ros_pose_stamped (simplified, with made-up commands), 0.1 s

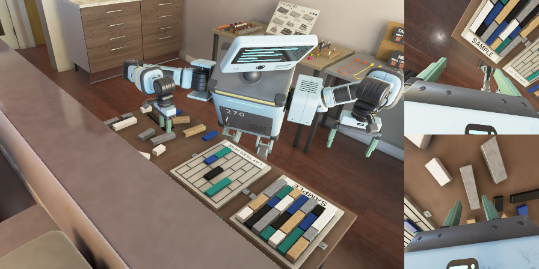R 357 -312 71, 0 1 -100, -53 -85 0, 46. L 453 411 260, 0 0 -100, 0 -100 0, 110. Base. Camera 1373 210 842, -77 -26 -58, -36 93 6
right_pose: {position: {x: 0.3573, y: -0.3118, z: 0.0710}, orientation: {x: -0.962, y: 0.274, z: 0.003, w: 0.002}}
right_gripper: {position: 0.0463}
left_pose: {position: {x: 0.4527, y: 0.4110, z: 0.2600}, orientation: {x: 1.000, y: 0.000, z: 0.000, w: 0.000}}
left_gripper: {position: 0.1100}
base: {forward: 0.0000, left: 0.0000, turn_left: 0.000}

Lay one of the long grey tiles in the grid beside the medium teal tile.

right_pose: {position: {x: 0.3572, y: -0.3149, z: 0.0640}, orientation: {x: -0.962, y: 0.274, z: 0.002, w: 0.000}}
left_pose: {position: {x: 0.4528, y: 0.4111, z: 0.2599}, orientation: {x: 1.000, y: 0.000, z: 0.000, w: 0.000}}
base: {forward: 0.0001, left: 0.0000, turn_left: 0.000}
